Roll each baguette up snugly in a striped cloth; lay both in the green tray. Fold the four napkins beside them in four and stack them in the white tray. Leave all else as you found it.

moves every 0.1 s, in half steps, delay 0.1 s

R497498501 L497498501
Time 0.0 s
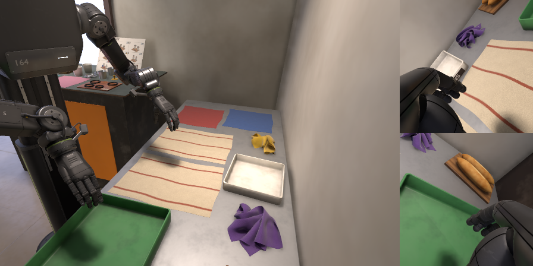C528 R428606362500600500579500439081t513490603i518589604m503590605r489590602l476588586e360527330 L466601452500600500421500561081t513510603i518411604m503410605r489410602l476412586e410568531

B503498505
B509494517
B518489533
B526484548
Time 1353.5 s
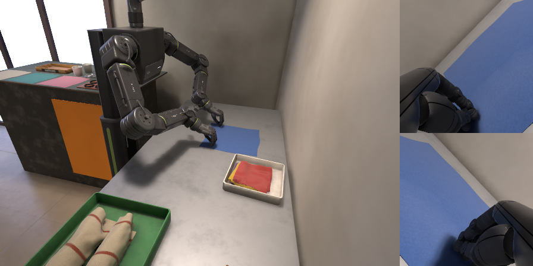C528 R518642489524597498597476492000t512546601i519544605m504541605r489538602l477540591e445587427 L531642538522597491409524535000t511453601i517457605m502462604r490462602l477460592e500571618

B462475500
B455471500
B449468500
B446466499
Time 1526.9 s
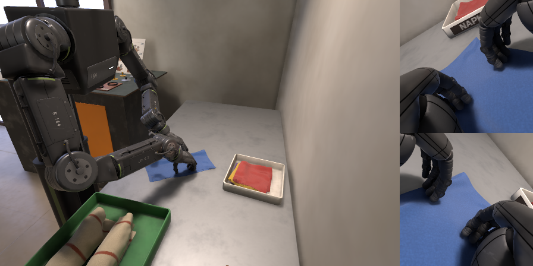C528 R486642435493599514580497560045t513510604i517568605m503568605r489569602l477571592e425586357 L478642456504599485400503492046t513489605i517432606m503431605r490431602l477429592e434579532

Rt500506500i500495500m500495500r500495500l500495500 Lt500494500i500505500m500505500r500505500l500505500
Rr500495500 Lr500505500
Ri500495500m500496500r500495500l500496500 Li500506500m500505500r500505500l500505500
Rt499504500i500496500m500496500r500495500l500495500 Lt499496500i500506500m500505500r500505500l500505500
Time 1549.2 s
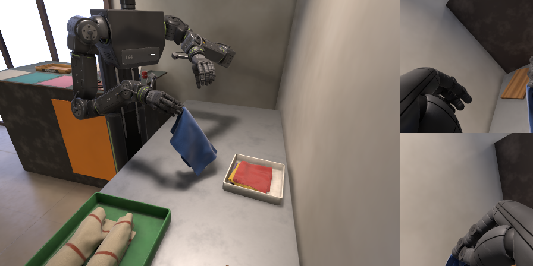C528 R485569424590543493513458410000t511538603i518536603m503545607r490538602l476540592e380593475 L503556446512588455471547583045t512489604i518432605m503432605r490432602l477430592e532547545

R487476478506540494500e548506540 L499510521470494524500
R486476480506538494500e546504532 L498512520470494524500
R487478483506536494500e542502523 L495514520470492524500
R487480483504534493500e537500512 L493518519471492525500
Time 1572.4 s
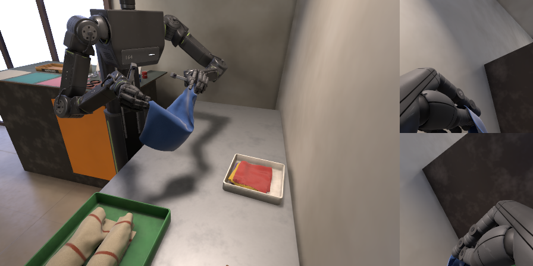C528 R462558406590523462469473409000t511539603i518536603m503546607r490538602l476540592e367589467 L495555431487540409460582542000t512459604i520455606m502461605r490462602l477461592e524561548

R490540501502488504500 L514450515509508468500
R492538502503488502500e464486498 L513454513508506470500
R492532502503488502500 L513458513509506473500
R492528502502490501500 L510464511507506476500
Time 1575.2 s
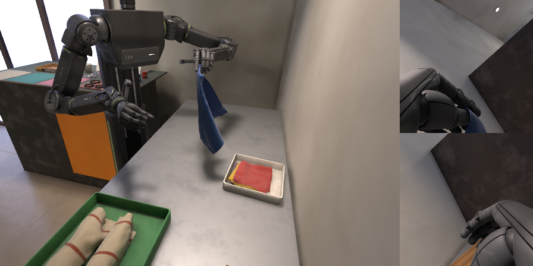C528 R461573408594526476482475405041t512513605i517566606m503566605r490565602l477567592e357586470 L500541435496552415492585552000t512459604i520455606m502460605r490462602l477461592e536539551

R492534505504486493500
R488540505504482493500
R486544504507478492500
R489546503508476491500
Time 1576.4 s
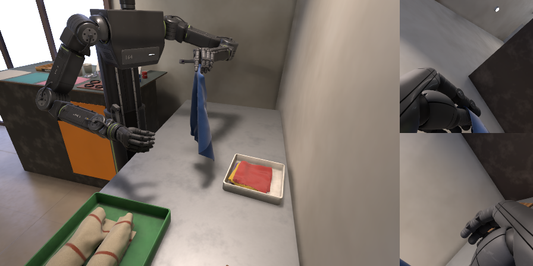C528 R463592412598514516518486403041t513513605i517566606m503566605r490566602l477567592e353582466 L500541435496552415492585552000t512459604i520455606m502460605r490462602l477461592e536539551

R528532516506470497500
R526530515506470497500
R522526513506474497500e525498466
R518520513505478499500
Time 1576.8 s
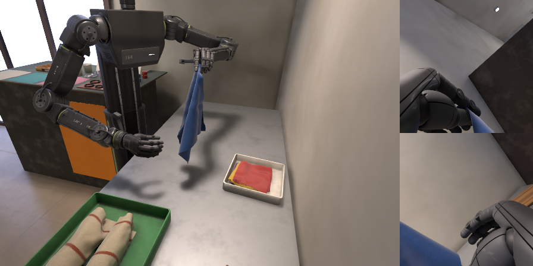C528 R467598415593511534535489407041t513513605i517566606m503566605r490566602l477567592e356581458 L500541435496552415492585552000t512459604i520455606m502460605r490462602l477461592e536539551

R514514511503484499500
R509510508503490499500
R504506505500494500500
hold
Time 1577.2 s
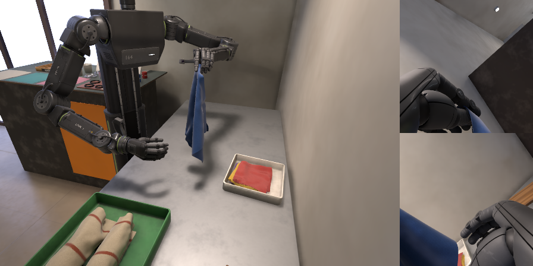C528 R470601417589509544545491411041t513513605i517566606m503566605r490566602l477567592e359581454 L500541435496552415492585552000t512459604i520455606m502460605r490462602l477461592e536539551

hold
hold
hold
hold
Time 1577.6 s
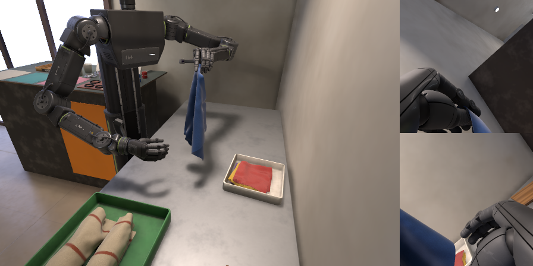C528 R470601417589509545546491412041t513513605i517566606m503566605r490566602l477567592e359581454 L500541435496552415492585552000t512459604i520455606m502460605r490462602l477461592e536539551

hold
hold
hold
hold
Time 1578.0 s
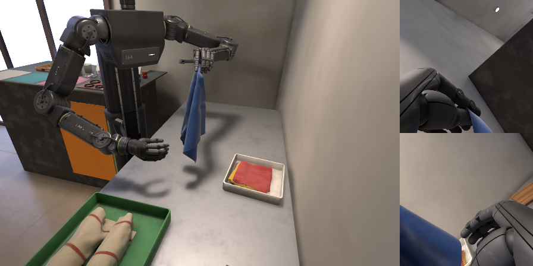C528 R470601417589509545546491412041t513513605i517566606m503566605r490566602l477567592e359581454 L500541435496552415492585552000t512459604i520455606m502460605r490462602l477461592e536539551

hold
hold
hold
hold
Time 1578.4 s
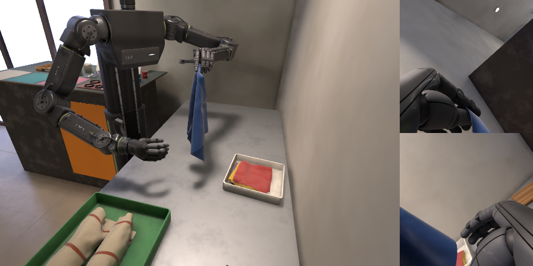C528 R470601417589509545546491412041t513513605i517566606m503566605r490566602l477567592e359581454 L500541435496552415492585552000t512459604i520455606m502460605r490462602l477461592e536539551

hold
hold
hold
hold
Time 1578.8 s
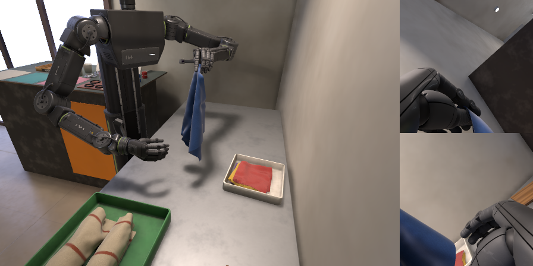C528 R470601417589509545546491412041t513513605i517566606m503566605r490566602l477567592e359581454 L500541435496552415492585552000t512459604i520455606m502460605r490462602l477461592e536539551

hold
hold
hold
hold
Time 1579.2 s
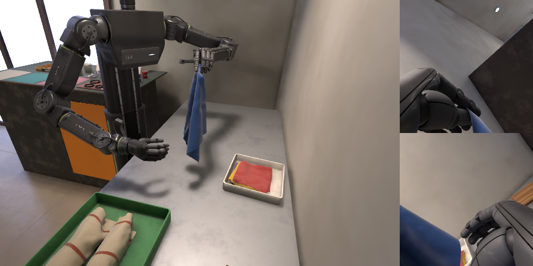C528 R470601417589509545546491412041t513513605i517566606m503566605r490566602l477567592e359581454 L500541435496552415492585552000t512459604i520455606m502460605r490462602l477461592e536539551

hold
hold
hold
hold
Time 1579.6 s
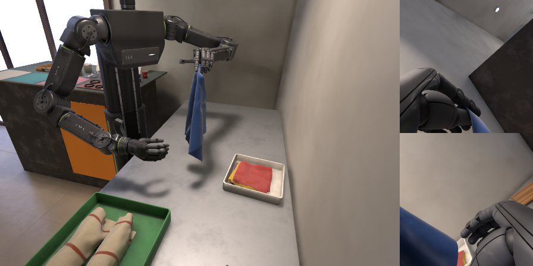C528 R470601417589509545546491412041t513513605i517566606m503566605r490566602l477567592e359581454 L500541435496552415492585552000t512459604i520455606m502460605r490462602l477461592e536539551

hold
hold
hold
hold
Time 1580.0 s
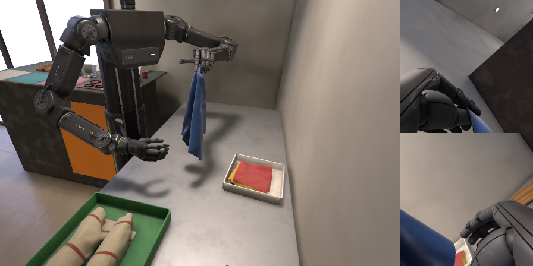C528 R470601417589509545546491412041t513513605i517566606m503566605r490566602l477567592e359581454 L500541435496552415492585552000t512459604i520455606m502460605r490462602l477461592e536539551

hold
hold
hold
hold
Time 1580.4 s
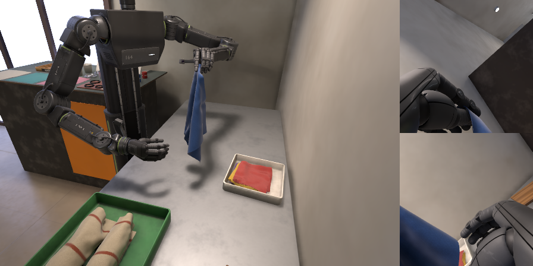C528 R470601417589509545546491412041t513513605i517566606m503566605r490566602l477567592e359581454 L500541435496552415492585552000t512459604i520455606m502460605r490462602l477461592e536539551

hold
hold
hold
hold
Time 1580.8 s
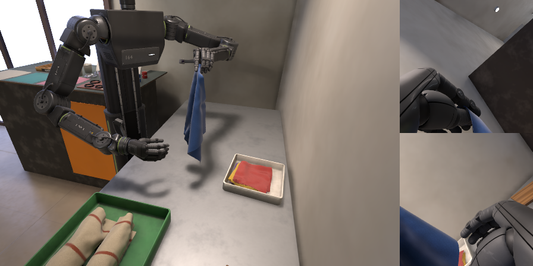C528 R470601417589509545546491412041t513513605i517566606m503566605r490566602l477567592e359581454 L500541435496552415492585552000t512459604i520455606m502460605r490462602l477461592e536539551

hold
hold
hold
hold
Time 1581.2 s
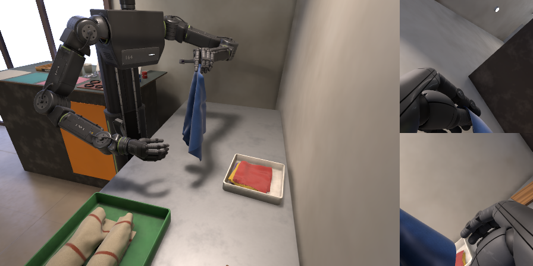C528 R470601417589509545546491412041t513513605i517566606m503566605r490566602l477567592e359581454 L500541435496552415492585552000t512459604i520455606m502460605r490462602l477461592e536539551

hold
hold
hold
hold
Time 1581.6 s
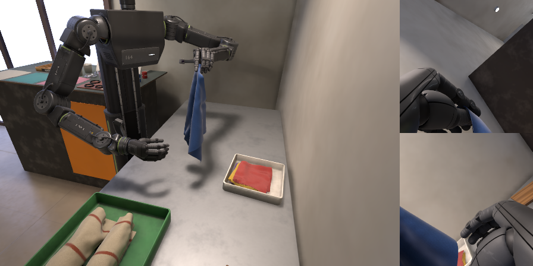C528 R470601417589509545546491412041t513513605i517566606m503566605r490566602l477567592e359581454 L500541435496552415492585552000t512459604i520455606m502460605r490462602l477461592e536539551

hold
hold
hold
hold
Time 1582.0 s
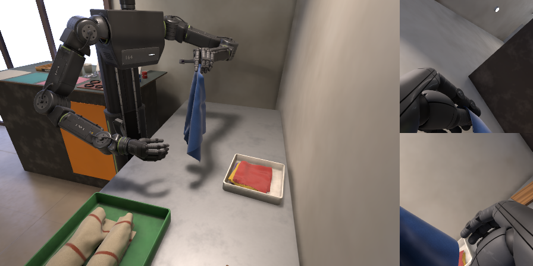C528 R470601417589509545546491412041t513513605i517566606m503566605r490566602l477567592e359581454 L500541435496552415492585552000t512459604i520455606m502460605r490462602l477461592e536539551

hold
hold
hold
hold
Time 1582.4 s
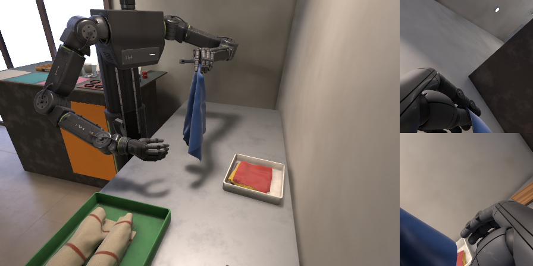C528 R470601417589509545546491412041t513513605i517566606m503566605r490566602l477567592e359581454 L500541435496552415492585552000t512459604i520455606m502460605r490462602l477461592e536539551

hold
R501498503 L499498502500498500500
R500498504500502500500 L499498502500496500500
R500498507 L499498502500492500500
R499498509500504500500 L499498502500490500500
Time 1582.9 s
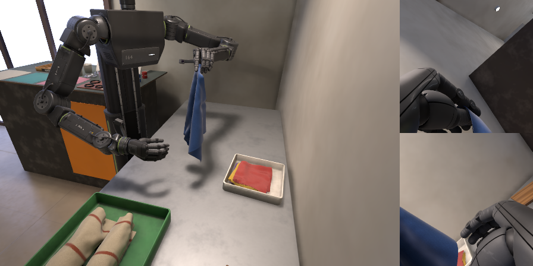C528 R471601417589509545546491412041t513513605i517566606m503566605r490566602l477567592e360581454 L500541435496552415491585552000t512459604i520455606m502460605r490462602l477461592e536539551

R502498513500504500500 L498498499500486500500
R501498514500504500500 L497498498500482500500
R502500517499506502500 L498498496500476500500
R500500519499506502500 L498498496500474500500
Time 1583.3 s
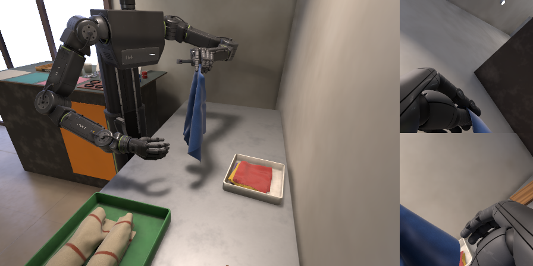C528 R471601419590509543544491411041t513513605i517566606m503566605r490566602l477567592e359582456 L500541434503552415487585551000t512459604i520455606m502461605r490462602l477461592e535539549

R501498522499508502500 L498496496501470498500
R503498523499508502500 L498496496501468498500
R504498525499510502500 L496496495500466500500
R504498525499510502500 L497498494500466500500
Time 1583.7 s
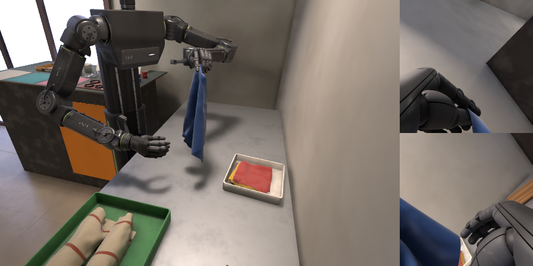C528 R471601422591510539540491409041t513513605i517566606m503566605r490566602l477567592e358583459 L501540433517552416479585549000t512459604i520455606m502461605r490462602l477461592e534540543

R502498524499510502500 L497498494500466500500e472528449
R502498524499508502500 L498498492500466500500e465540449
R502498524499508502500 L497498494500466500500e457552451
R504498525499508502500 L498496492500466500500e445566451
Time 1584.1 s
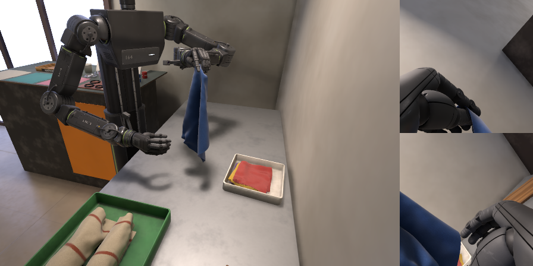C528 R472601425593512534535491407041t513513605i517566606m503566605r490566602l477567592e358585464 L501540432532552421470585544000t512459604i520455606m502461605r490462602l477461592e530545535

R504498525499510502500 L498496492498466499500e419600459
R504500525499510502500 L498496492498464499500e394620463
R503498523499508502500 L500500496500466500500e383614466
R501498522500508500500 L502500497500468500500e387592468
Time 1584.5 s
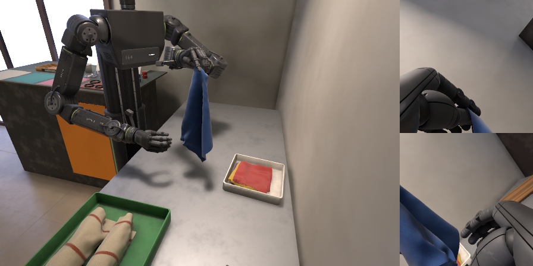C528 R473601429595513529530491405041t513513605i517566606m503566605r490566602l477567592e358587470 L501540430547552429462585537000t512459604i521455606m502461605r490462602l477461592e518559527

R500498519500508500500 L502500497500472500500e401566472
R502498517500506500500 L502500497498474499500e415546475
R503500515499504502500 L501498498499478497500e432530478
R502500513499504502500 L500498500499482497500e447520483
